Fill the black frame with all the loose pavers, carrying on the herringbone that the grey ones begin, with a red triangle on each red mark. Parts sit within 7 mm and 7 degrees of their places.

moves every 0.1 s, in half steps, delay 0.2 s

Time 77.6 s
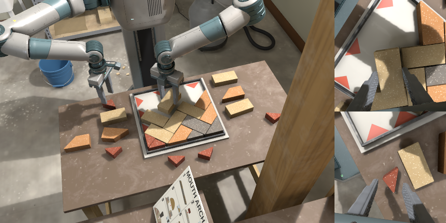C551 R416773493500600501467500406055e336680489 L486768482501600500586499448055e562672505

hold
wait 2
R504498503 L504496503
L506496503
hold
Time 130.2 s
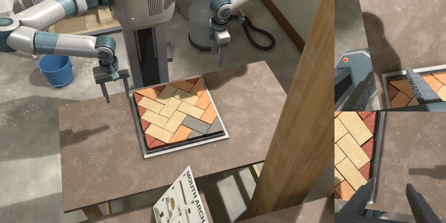C551 R434751472499600500403499475072e351669481 L540751523500600500523500403072e613664561

hold
hold
hold
hold
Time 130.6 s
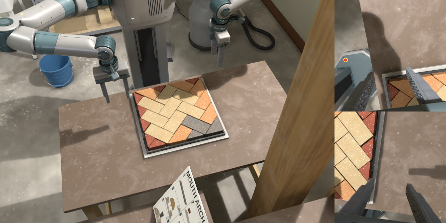C551 R434751472499600500403499475072e351669481 L540751523500600500523500403072e613664561

done
